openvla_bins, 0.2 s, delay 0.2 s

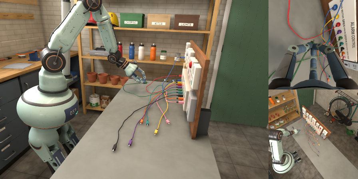R 64 -62 1217, 77 61 20, 28 -5 -96, 1, tips 0 -10 146, 3 2 145, -10 7 147. Base. Camera 477, 3 -93 -36

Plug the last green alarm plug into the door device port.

121 142 130 128 127 127 1 128 124 130 130 130 130 125 130 130 128 128 128
